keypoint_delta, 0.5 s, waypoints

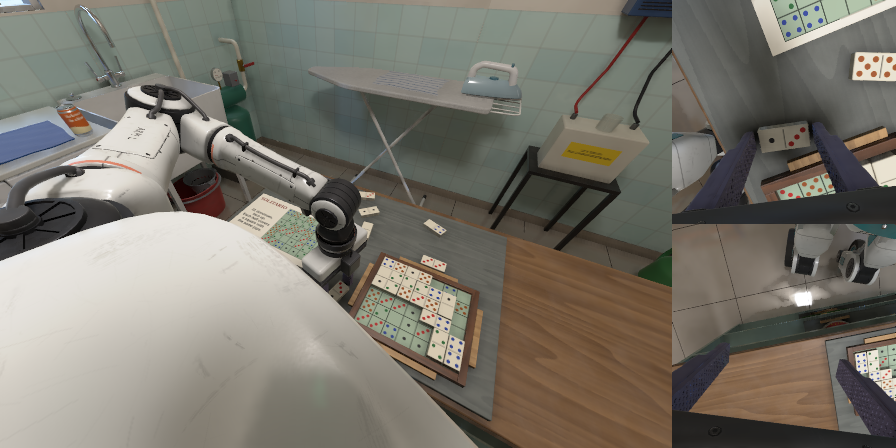R 314 265 -56, 0 100 0, -66 0 75, 128. L 0 504 278, 0 100 0, 67 0 74, 68. Base. Head 49 46. Camera 535, 0 72 69, 100 0 0

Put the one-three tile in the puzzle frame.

L500488500490500490509500510 B500500500 E499500
